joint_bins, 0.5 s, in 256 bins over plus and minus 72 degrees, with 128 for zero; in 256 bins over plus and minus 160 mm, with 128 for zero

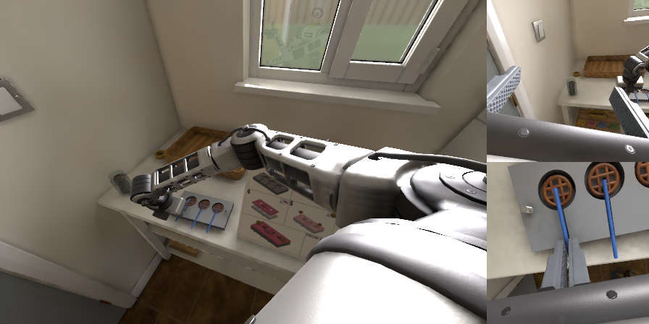R joints 73 7 -103 69 -116 78 122, 494 -47 50, 17 -21 -96, -78 -62 0, 4. L joints -5 38 64 113 114 -87 121, 339 423 423, 77 -63 -7, -61 -71 -35, 110. Torso joints 474. Base. Head -36 42. Camera 108 -49 574, 60 -44 -67, -59 -81 0

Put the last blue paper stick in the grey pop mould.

125 127 127 124 127 125 127 15 128 128 128 128 128 128 128 255 128 128 128 128 128 128
